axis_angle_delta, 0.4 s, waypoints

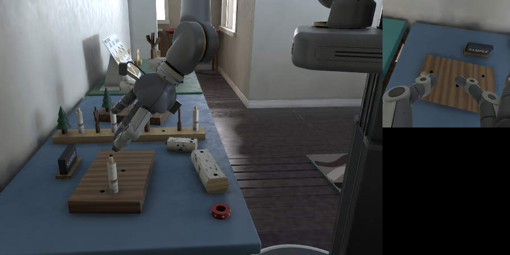R 530 308 145, 58 27 -77, 44 -90 1, 36, tips 0 -31 175, 30 123 158, 0 29 178, -30 124 157. Camera 164 927 438, 28 -89 -36, -96 -30 0

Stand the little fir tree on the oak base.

position: 11.2 -9.8 0.7; rotation: 0.16 -0.27 -0.95 4.4; gripper: 3.7; thumb: 0.0 0.0 0.0; index: 0.0 0.2 -0.1; middle: 0.0 0.0 0.0; ring: 0.0 0.0 0.0
